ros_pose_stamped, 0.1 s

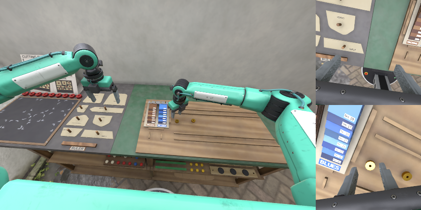R 587 -75 898, 1 0 -100, 58 -82 1, 44. L 509 286 1073, 0 0 -100, 0 -100 0, 110. Base. Camera 136 7 1450, 69 5 -72, 7 -100 0
right_pose: {position: {x: 0.5872, y: -0.0752, z: 0.8981}, orientation: {x: 0.953, y: 0.303, z: 0.004, w: 0.003}}
right_gripper: {position: 0.0440}
left_pose: {position: {x: 0.5086, y: 0.2858, z: 1.0731}, orientation: {x: 1.000, y: 0.000, z: -0.001, w: 0.001}}
left_gripper: {position: 0.1100}
base: {forward: 0.0000, left: 0.0000, turn_left: 0.000}

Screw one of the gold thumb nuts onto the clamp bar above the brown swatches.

right_pose: {position: {x: 0.5779, y: -0.0844, z: 0.8822}, orientation: {x: 0.973, y: 0.232, z: -0.001, w: 0.003}}
left_pose: {position: {x: 0.5087, y: 0.2859, z: 1.0731}, orientation: {x: 1.000, y: 0.000, z: -0.001, w: 0.000}}
base: {forward: 0.0002, left: 0.0002, turn_left: 0.000}
